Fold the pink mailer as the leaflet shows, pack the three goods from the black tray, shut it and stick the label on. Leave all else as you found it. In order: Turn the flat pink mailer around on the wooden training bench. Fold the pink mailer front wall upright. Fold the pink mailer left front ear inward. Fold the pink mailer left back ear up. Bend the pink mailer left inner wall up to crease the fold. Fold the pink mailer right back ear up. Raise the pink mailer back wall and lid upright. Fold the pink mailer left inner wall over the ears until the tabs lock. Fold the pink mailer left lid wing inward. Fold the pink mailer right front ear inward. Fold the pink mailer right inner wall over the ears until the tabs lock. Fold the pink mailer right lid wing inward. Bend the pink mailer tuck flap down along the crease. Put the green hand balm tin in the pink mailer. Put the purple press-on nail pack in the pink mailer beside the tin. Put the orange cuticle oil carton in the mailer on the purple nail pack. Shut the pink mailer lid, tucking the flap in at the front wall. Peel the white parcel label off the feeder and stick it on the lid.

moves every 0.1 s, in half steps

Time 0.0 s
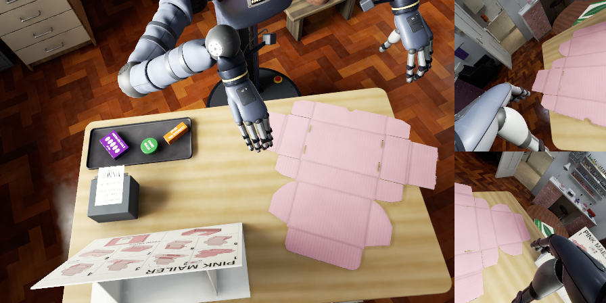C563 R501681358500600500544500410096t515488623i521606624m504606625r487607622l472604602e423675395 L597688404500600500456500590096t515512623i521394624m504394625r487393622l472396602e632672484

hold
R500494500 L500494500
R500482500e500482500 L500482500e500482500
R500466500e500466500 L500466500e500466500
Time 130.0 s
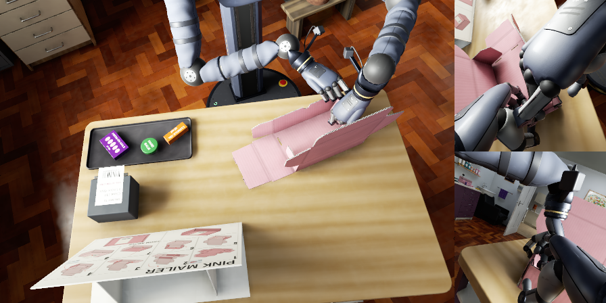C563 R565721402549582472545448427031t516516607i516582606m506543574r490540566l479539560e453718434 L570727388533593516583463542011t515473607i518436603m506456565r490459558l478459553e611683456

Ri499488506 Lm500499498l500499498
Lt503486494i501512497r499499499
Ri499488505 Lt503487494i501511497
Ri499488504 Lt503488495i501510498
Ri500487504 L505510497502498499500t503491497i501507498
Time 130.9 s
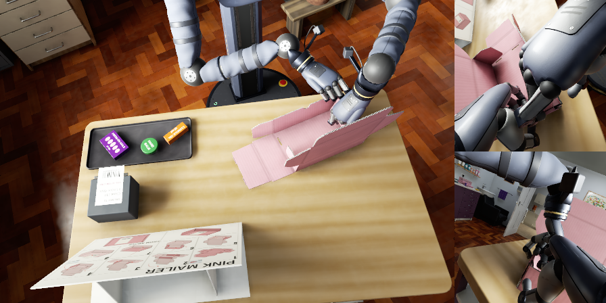C563 R565720402550582471544448427030t516516607i516580608m506543574r490540566l479539560e453718434 L570727388533593517582463543014t515474608i518435603m506455563r490457556l478458551e611683456

R498552492i500486502 L497500495t500504500i499496501
R496554493 L496500493t500503499
R495556491i500486502 Lt500502499
R495556491 Li500499500
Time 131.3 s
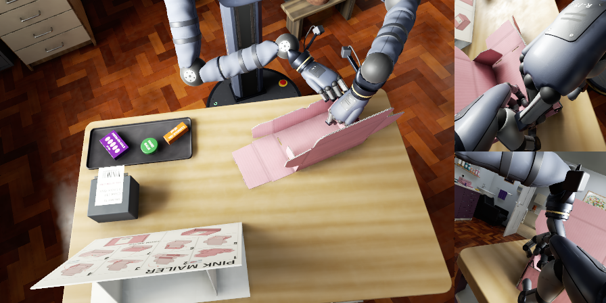C563 R565720402550582471544448427030t516516607i516579608m506543574r490540566l479539560e453718434 L569726388533593517582463543021t515479608i517431604m506455563r490457556l478458551e611683455

R496556493i501485502 Lt500500499i500499500
hold
Ri501485501
hold
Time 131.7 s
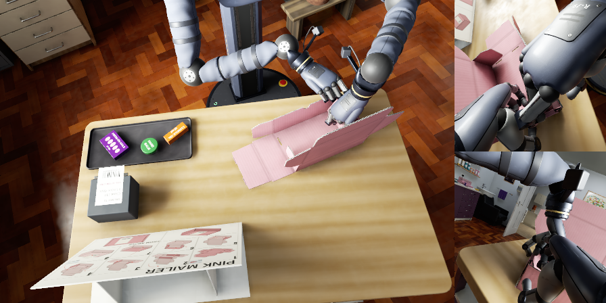C563 R565721402550582471544448427030t516516607i516579608m506543574r490540566l479539560e453718434 L569726388533593517582463543022t515479607i517430604m506455563r490457556l478458551e611683455

hold
Ri500484501 Lt500499499i500501500
hold
Ri501484501 L505506493t499498499
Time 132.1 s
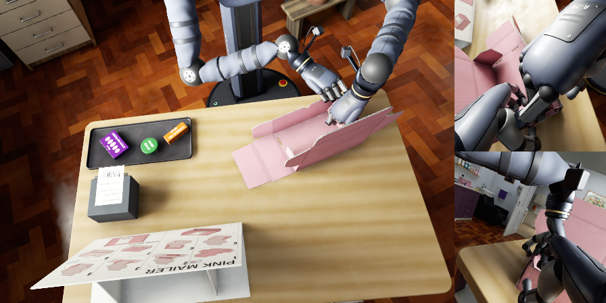C563 R565721401549582471544448427030t516516607i516579607m506543574r490540566l479539560e453718434 L569726388533593517582463543021t515479607i517430604m506455563r490457556l478458551e611683455

hold
Li500501500
Lt499499500
hold
Lt501497499i499499503m500501511r500502510l501503509
L506506494t502490497i500506501m500501509r500502508l501503507
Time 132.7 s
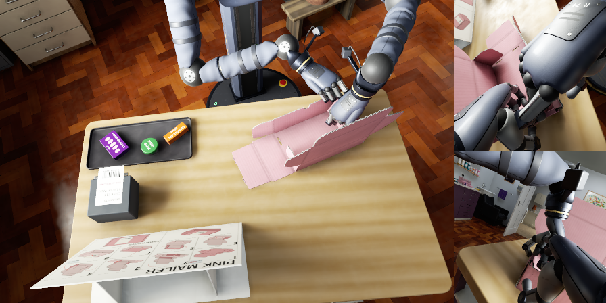C563 R565721401549582471544448427030t516516607i516579607m506543574r490540566l479539560e453718434 L569726388533593517582463543020t515478607i517430604m506456565r490458558l478459552e611683455

L506508494t503483494i501512498m500500504r500501504l501501503
Ri501484501 L509510495t503481493i503515494m500500497r500500497l501499498
L509512495t503481493i503515494r500500497
Ri501483501 L507512496t502482493m500500497r500500497l500500498
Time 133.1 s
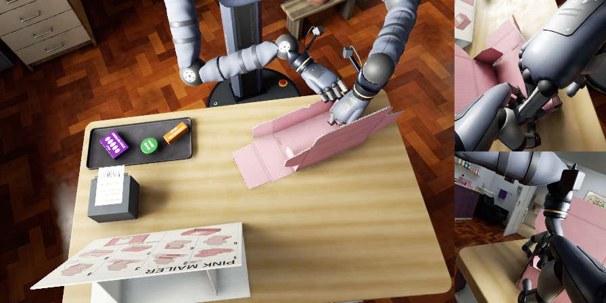C563 R565721401549582472544448427030t516516607i516579607m506543574r490540566l479539560e453718434 L570727388533593517583463543013t517474606i519435604m506456569r490459561l479460555e611683456

L510514497m500500497r500499497l500500498
L510516497l500500498
L511518498m500500497r500499497l500499498
L512520497
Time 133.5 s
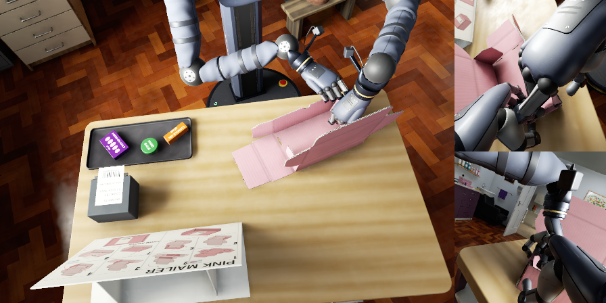C563 R565721402549582472544448427030t516516607i516579607m506543574r490540566l479539560e453718434 L570727388533593516583464543012t517472605i519435604m506455566r490459558l478460553e612683456

L512520497
L512520497t501484494m500500498r500499499l500499499
Ri501482500
hold
Ri501481500
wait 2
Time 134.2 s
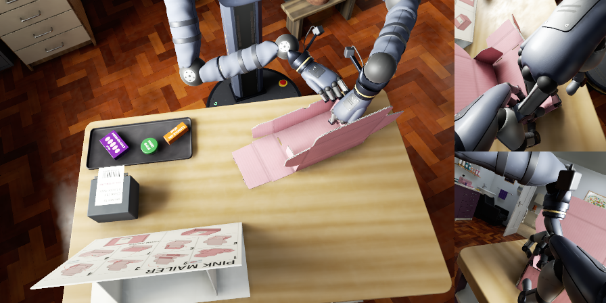C563 R565721402549582472545448427030t516516607i516579608m506543574r490540566l479539560e453718434 L571727388532593516583464543012t517472606i519435604m506455563r490458557l478458551e612683456

R497540495i501481499 L505518497t500491497i500507498
R497528495 L498516497t500499500i498498503m500502511r500502509l501503508
R500518496i502481498 L498518497t501494499i499502503m500502509r500502508l501503506
R500512500 Lt501489496i500506501m500501506r500501504l501501503
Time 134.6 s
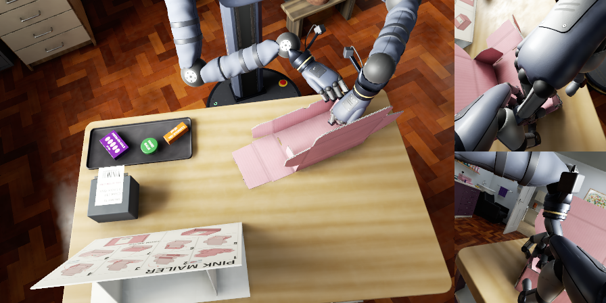C563 R565720401547584473545451426027t516516607i516573609m506543574r490540566l479539560e454718433 L570727388533593516583463543012t517473607i518435605m506457569r490459563l479461557e611683456

R499510503i501485497 L504522500t502482492i502512497m500499499r500499498l501499498
R501510502i501490497 L507522500t502480490i502513495m500500497r500500497
Ri500495498 L507520500t502480491m500500497r500500497l500499498
Ri499499499 L507520500m500500497r500499497l500500498
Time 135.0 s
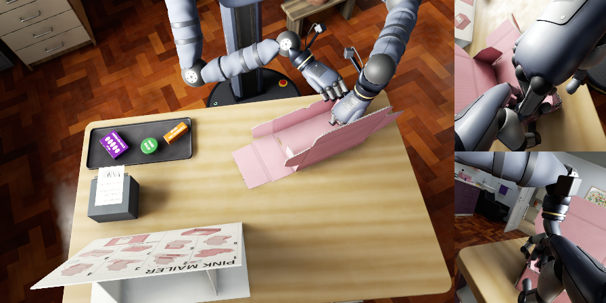C563 R565719401546585474545452425023t516516607i517566607m506543574r490540566l479539560e454717433 L570727388533593516583463542011t518473606i518437604m506456567r490459560l479460554e612683456

Ri499501500 L510520501i502511497l500500498
R502510499i498503500 L510520501m500500497r500499497l500499498
Ri498504501
Ri497506501
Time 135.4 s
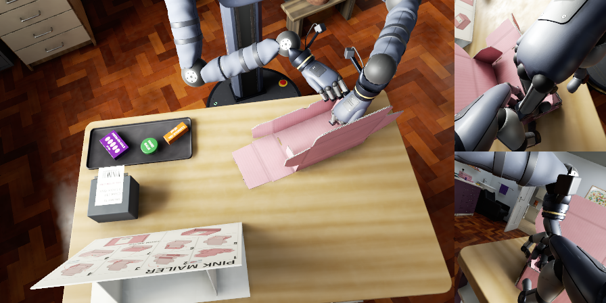C563 R564720402546585475546453425025t516516607i517569606m506543574r490540566l479539560e454717433 L571727388533593516583464542011t518472606i519437604m506455564r490457557l478459552e612683456

Ri497507502 Lm500500499r500499498l500499499
Ri497507501
Ri497506501
hold
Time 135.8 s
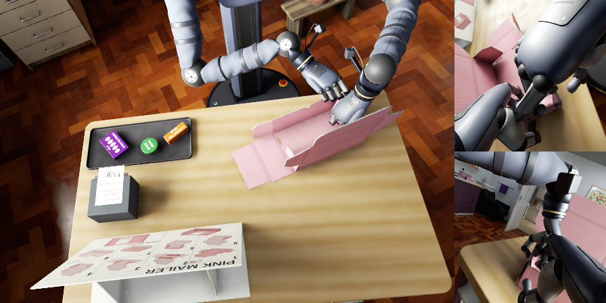C563 R564720402546585475546453424029t516516607i516577608m506543574r490540566l479539560e454717433 L571727388532593516583464543011t518472606i519437604m506454563r490457556l478458551e612683457

Ri498503500
hold
hold
Ri500498500
R504502495
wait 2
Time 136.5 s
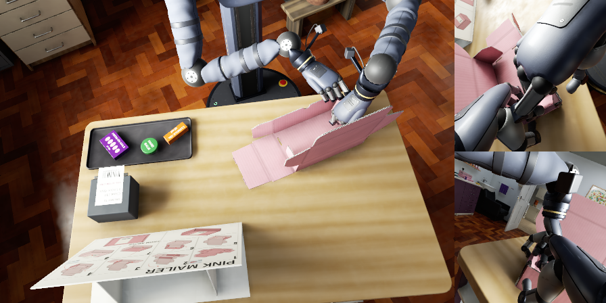C563 R565720402546585475546453424029t516516607i516578608m506543574r490540566l479539560e455717433 L571727388532593516583464543011t518471606i519437604m506454563r490457556l478458551e612683457

R503504498
hold
Ri500499500
R502502496i500499499 L507514500
R503496498 L505502501
R503492498 L505496501
L507494500
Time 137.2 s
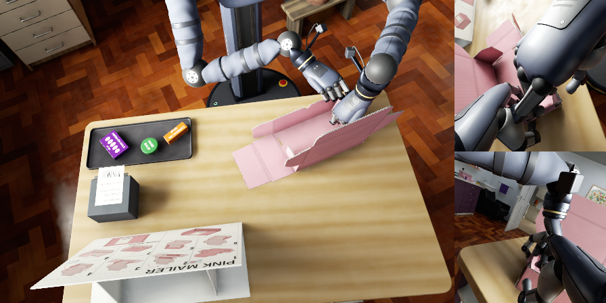C563 R565719401546585475546453424029t516516607i516577607m506543574r490540566l479539560e455717432 L571727388533593517583463542011t518471607i519436605m506455563r490457556l478458551e612683457

L505496501i502513494
Ri500500501 L504498502
hold
hold
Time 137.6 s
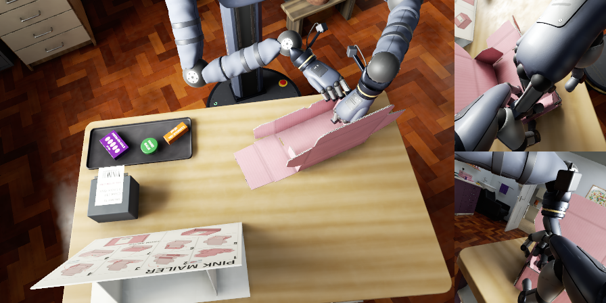C563 R565719401546585475546453424029t516516607i516577608m506543574r490540566l479539560e455717432 L572726388533593517583463543010t518471607i519437605m506455563r490457556l478458551e613682457

hold
L500502500
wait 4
R498500501 L499500503
R497500502 L498498504
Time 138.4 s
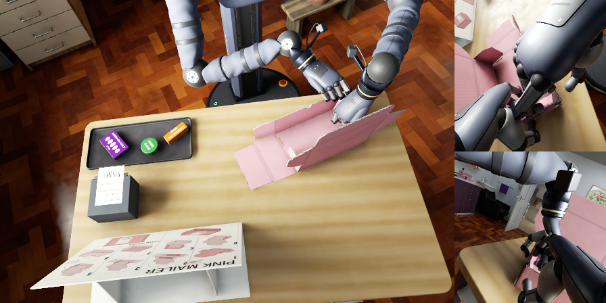C563 R565719401546585475546453424029t516516607i516577608m506543574r490540566l479539560e455717432 L572726388533593517583463542009t518470607i520437605m506455563r490457556l478458551e613682457

L498498504
hold
hold
R504498500497500499500t500502500i500498500 L497498499502500496500t502485493i501511496
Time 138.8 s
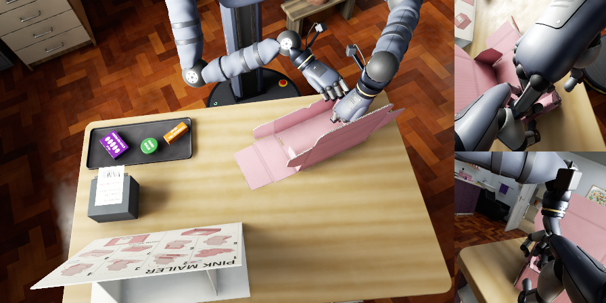C563 R565719402546585475546453424029t516516607i516577608m506543574r490540566l479539560e455717432 L572726389533593517583463543009t518470607i519437605m506455563r490457556l478458551e613682457

R509496499494500497500i500497499e505498497 L495498499505500493500t501493497i500505499
R510498497493500495500t500509498i501491497m500500498r500500498l500500498 L493504500503500494500t500501500i500499500
R506500494494500497500t501505500i501495500m500501500r500500501l501500500 L493510500t500502500i500498500
R504500495494500497500i500496501m500500501r500500501 L496512500t499503499i500497500
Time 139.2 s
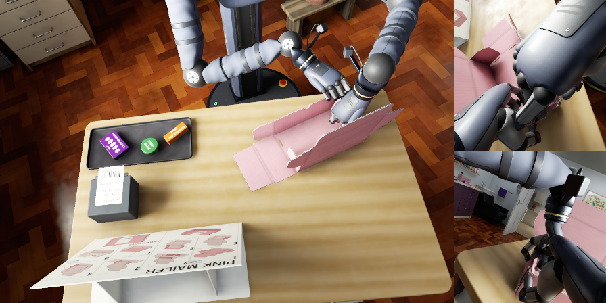C563 R567719401548583471544448427019t516522606i517570606m506544573r490540565l479539558e455717432 L571726388535592519582460542012t518472608i519436604m506455563r490457556l478458551e611682455

R504498495494500497500t500498501i500497502m500500501r500500501l500500501 L498510501
R503498494494500497500t500500499i500498499 L500508500
R503498494494500494500t500506498i501493497m500500497r500500497l500500498 Li500499501
Rt501514496i502488494
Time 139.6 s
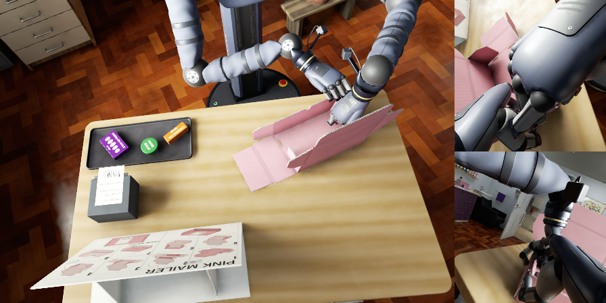C563 R567718400551580467543443429018t517522606i517566606m506544574r490540565l478539559e455718433 L571728388536591519581459542015t517475607i519433604m506455563r490457556l478458551e611683455

Rt501516495i502487494m500500497r500500497l501501497 Lt500496498i498499503m500502511r500503510l501503508
R500502500t501511496m500500497r500500497l501501497 L501502502t501489496i499506500m500502509r500503508l501503506
R500506500t500496502i498509505m500500502r500500502l500500502 L503502501t502482493i501513496m500501504r500501504l501501503
Rt500491505i498511506m500500502r500500502l500500502 L505502501t502480491i502514493m500500498r500500497l500500498
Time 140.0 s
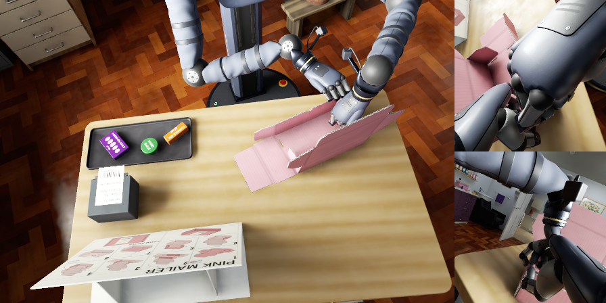C563 R568718399551579466542443430000t518536602i519556602m506543570r490540562l479540556e455718434 L571728388536591519581459542010t517472607i518437605m506456570r490459563l479461557e611683455

Rt499489505m500499503r500501503 L505502501t503480491i502512495r500500497
R501504497i499503502m500500502r500500502l500500501 L505502501m500500497r500500497l500499498
Rt500499501 Lm500500497r500499497l501499498
Rt500501500 L503504501l501499498
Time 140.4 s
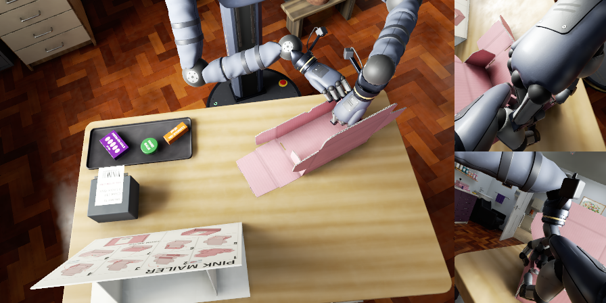C563 R568719399551579466542443430014t517526607i517566608m506543574r490540566l479540559e455718434 L572728389536591519582460541007t518469606i518438604m506455567r490459559l479459554e612683456

Ri500501500 Lm500500497r500499497l500499498
Rt500501499l500500501 Lm500500497r499499498
hold
hold
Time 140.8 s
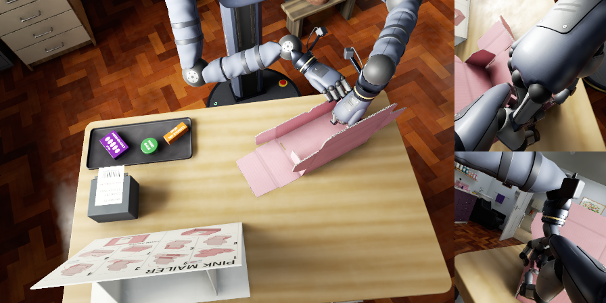C563 R568719399551579466542443430012t517527606i518566608m506543574r490540566l478539560e455718434 L572728389536592519582460541007t518469606i518438604m506455564r490458557l478459552e612683456

R496500498
R494500497
R493500495
R493500495i499500500
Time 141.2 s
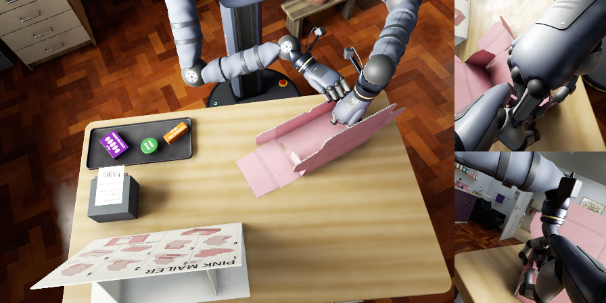C563 R567719399551579466542443430012t518527606i518566608m506543574r490540566l478539560e454718434 L572728389535592519582460541007t518469606i518438604m506455563r490458557l478458552e612683456

R495504496
R497510495
R499516494t498500500
R499520494 Lt501483490i502511496m500500499r500499499l500500499
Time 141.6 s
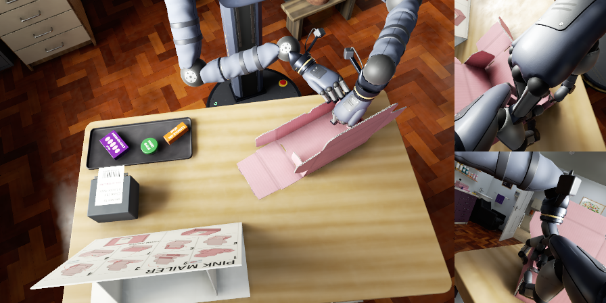C563 R566719399552579466542442430012t519528606i517567607m506543574r490540566l478539560e453719434 L572728389535592519582460542007t518469606i518438605m506455563r490458557l478458552e611683456

R499528491t497500501
R498534489
R498536489t499502500i500498501l501500499
R497536488503502505500t499503499i500496501m500500498r500501498l501500498
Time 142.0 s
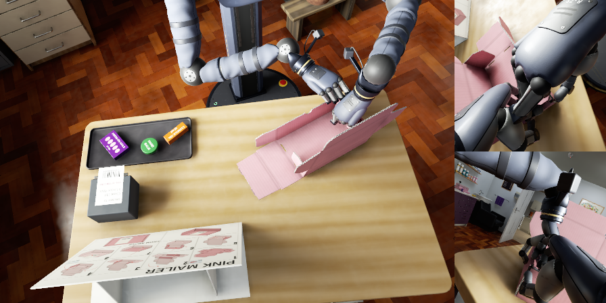C563 R566720399553577465542441431012t518529606i517569605m506543574r490540566l479539560e453719435 L572727389535592519581460542007t518468606i518438605m506454563r490457556l478458551e611683456

R497538488t499503499m500500497r500500497
R497540488l500500498
Rm500500498r500500498
Rl500500499
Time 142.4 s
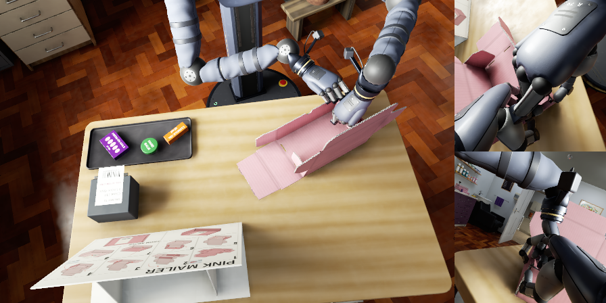C563 R566720399553577464541440432011t519530605i518570604m506543571r490540563l479540557e452719436 L572727389535592519581460542007t518468606i518438605m506454563r490457556l478458551e611683456

hold
hold
L497502499499492498500t501491496i501506498
L492500498499484498500t500499500i500501500
L489498497502488499500t500502500i500499500
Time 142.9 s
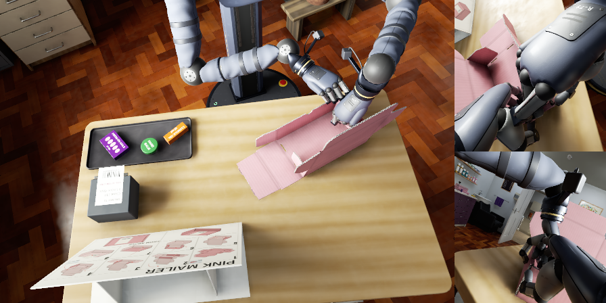C563 R567720399553577464541440432011t518530606i517569604m506543571r490540563l479540557e452720436 L571727389534592522578460548009t516470607i518437605m506454563r490457556l478458551e611683456

R497538488 L488498495t501500499
L487498494499500498500t501501499i500499500
R498540489e497496495 L487496494t502499498
R500540488 L487496494t501508499i499490501m500501504r500502502l500501502
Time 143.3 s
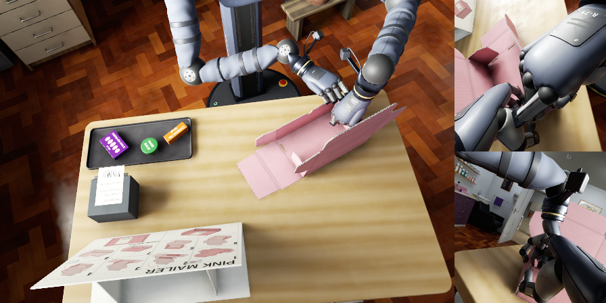C563 R566721399553577464541440432011t519531605i517570604m506543571r490540563l479540557e452719435 L571727389533592523578460548012t516472608i518436605m506455562r490457556l478458551e611683455

R500542488 Lt501509499i498488502m500502507r500501504l500501503
Lt501510499i497487502m500501508r500502507l501503504
Lt501507499i498495501m500501507l501501505
L495500496t502504498i500500501m500500505r500500504
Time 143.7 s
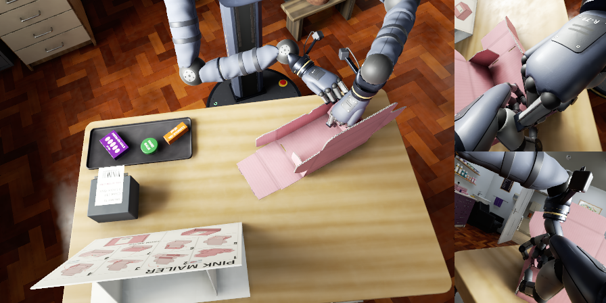C563 R566721399553576464541439432010t519531605i517570604m506543571r490540563l479540557e452719435 L569726388533592522578460548028t516483607i516423607m506457572r490459562l478461556e610683455

Li500503500m500500502r500500502l501500503
Li500503500m500500502r500500502l500500502
Lt501500499
Lr500500502l500500502
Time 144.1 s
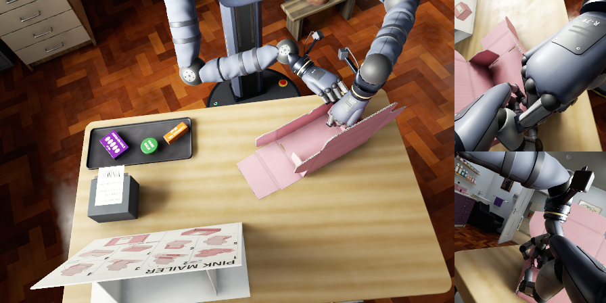C563 R566721399553576464541439432010t520531605i517570604m506543571r490540563l479540557e452719435 L569726388533592522578460548025t517482606i516426608m506457574r490459565l478461559e610683455

Lt502500499i500501500r500501501
Lt501498500i500504500r500501501
L501504497497500499500t500496500i500505500
L502504496496500500500i500501500
L503504498t500494499i501505498m500500499r500500499l501500499
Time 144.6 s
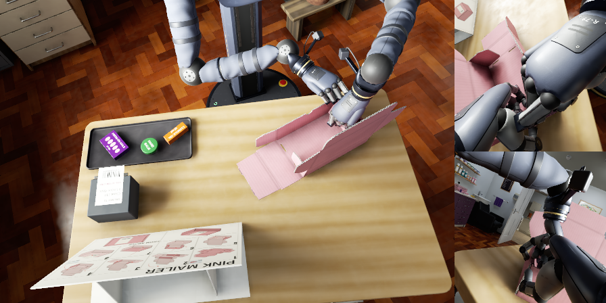C563 R566721399553576464541439432010t519531605i517570604m506543571r490540563l479540557e452719435 L569726388533592522578461548021t516480606i517430608m506457574r490460566l478461560e611683455

L504506500497500499500t501488497i502511495m500500497r500500497l501500497
L506506499t502483495i503516492
L506508499i502511495m500500497r500500497
L504508500t502482494i501509499m500500497r500500497l501500497
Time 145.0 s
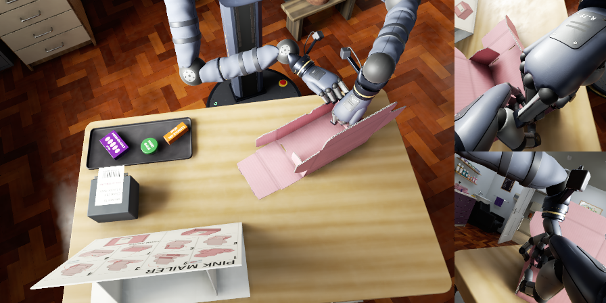C563 R566721399553577464541439432010t519531605i518570604m506543571r490540563l479540557e452719435 L571727389533592522578460549008t517473605i519442601m506457571r490460563l479461557e611683456

L503510498t502482494i500505502m500500497
L504510500t502482493i500506501m500500497r500500497
L507512500i501506499m500500497r500499497l500500498
Lt502483491m500500497l500500498
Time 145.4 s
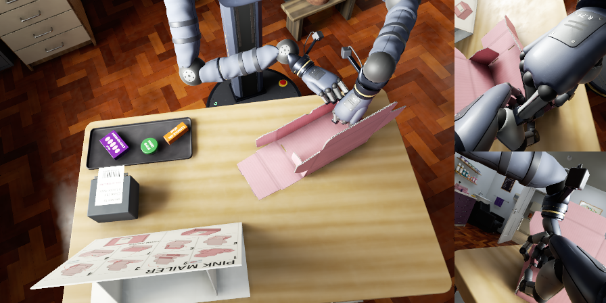C563 R566721399553577463541439432010t520532605i518570604m506543571r490540563l479540557e452719435 L571726389533592522578460548005t517469606i519443604m507456568r490459560l479461554e612683456

L507516500i501508498m500500497r500499497l500500498
Lm500500497l500499498
Lm500500497r500499497
hold
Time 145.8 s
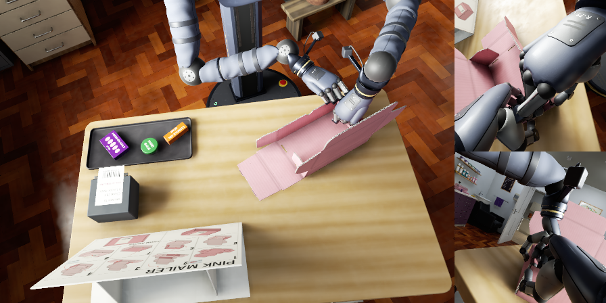C563 R566721399553577463541439432010t519532605i518570604m506543571r490540563l479540557e452719435 L571726389533592522578461548005t517468606i519442604m506455565r490458557l479460552e612683456

hold
Lm500500498l500499499
hold
hold
R501532490 L504514500m500501499l500499500
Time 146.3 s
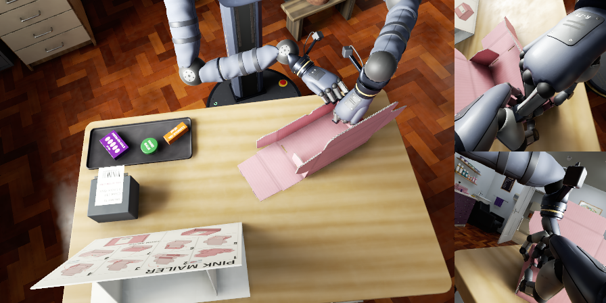C563 R566721399553577463541439432010t519532605i518570604m506543571r490540563l479540557e452719435 L572726389532592522578461549005t517468606i519442604m506454563r490457556l478459551e612683457

R500526493 L504512500t503485490
R500522493 L506508499
R500520493 L504506500
R501518495 L504506500
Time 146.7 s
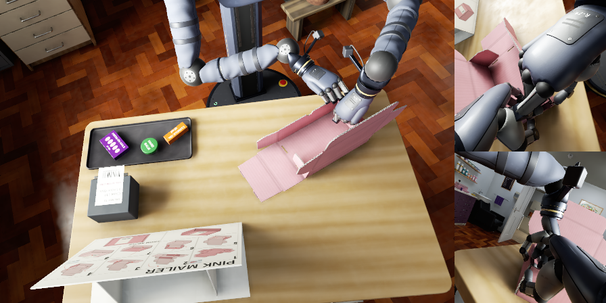C563 R566720399552578464542440431010t518531606i517570606m506543571r490540563l479540557e452719435 L572726389533592521578461548004t517467606i519442605m506454563r490457556l478458551e612683457

R501516495
R501514495
R502512496
R502512496
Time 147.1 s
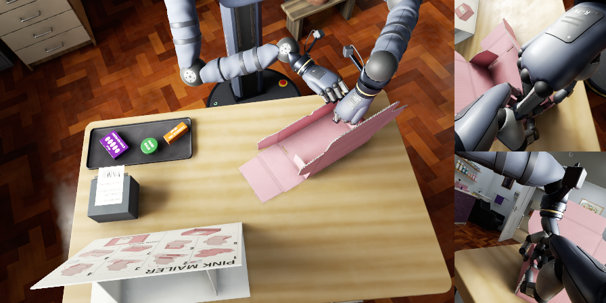C563 R566720399551578465542441431010t518531605i517569607m506543571r490540563l479540557e453719434 L572726389532592521578461548004t517467606i519442605m506454563r490457556l478458551e612683457

R501510497t500501500 Lt502485489i501509498
L502506499
Rm500500499l500500499
Rr500501499
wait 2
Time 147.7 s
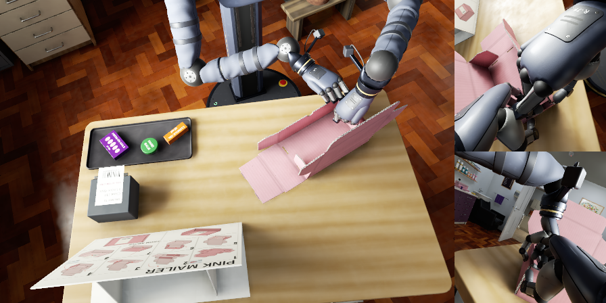C563 R566720399551578465542442430009t518531606i517568607m506543570r490541562l479540556e453719434 L572726389532592521579461548004t517467606i519442605m506454563r490457556l478458551e613683457

R501506497m500500499r500500499 L502504499
R501500497l500501499 L502502499
R502498499m500500499 L502498499
Rt500502499i500496499m500501499r499501499 L502496499
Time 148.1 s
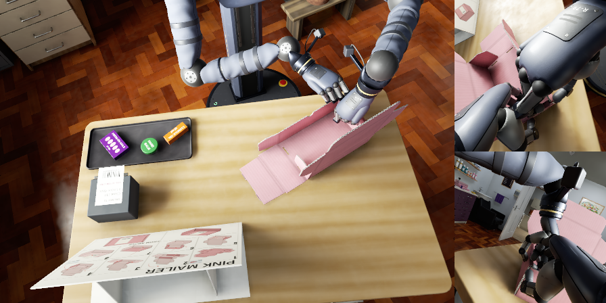C563 R566719399551579466542442430008t518532606i518565607m506543569r490541561l478540555e453718434 L572725389532592521579461548004t517467606i518441606m506454563r490457556l478458551e613682457

R500500500m500501498r499501498l500500499
Rt500501500i500499500l500500498
Rt500495501i500502501m500500506r500498504l501498504
Rt500494502i500503502m500500506r501497504l501498504 Lt502485488
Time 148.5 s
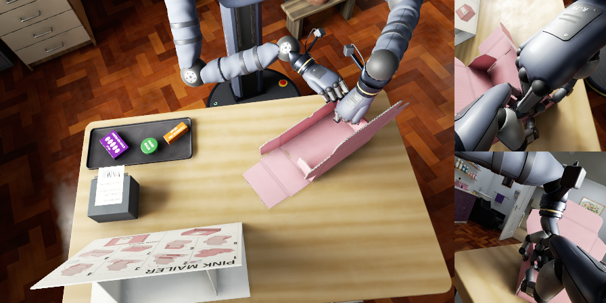C563 R566719399551579466542443430008t518531606i518565607m506544570r490540562l479539556e453718434 L572725389532592521578462549003t518466606i518441606m506454563r490457556l478458551e613682457

Rl501498503
Ri499502501m500500502r500500502l500500502
Ri499502501
hold
R499500498500498500500r500501501
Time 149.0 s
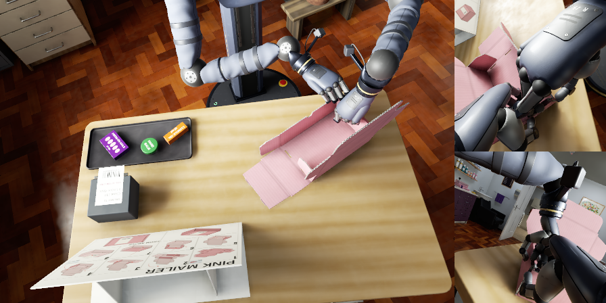C563 R566719399551579466542443430013t518527607i517567608m506544574r490540565l479539559e453718434 L572725389532592521579462549003t518466606i518441606m506454563r490457556l478458551e613682457

R499500494500488500500
R496500489500478500500
R494500485500474500500t500501500i500501500
R494500485500474500500t499501499 Lt502488492i501507498
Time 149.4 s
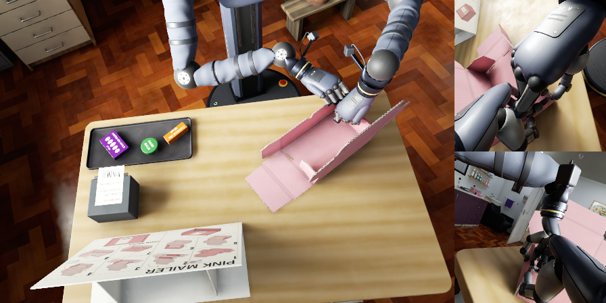C563 R565719398555579473551442436013t518527607i517566608m506544574r490540566l479539559e447715429 L572725389532592521578462549003t518466606i518441606m506454563r490457556l478458551e613682457

R496508486500484500500 Lt500496498i500503499
R498518489503494501500 L498502504501500497500t500501500i500499500
Rt498501499 L496508500504502491500t500503501i500498500
R499514494 L492512498507502484500t500501500i500501500
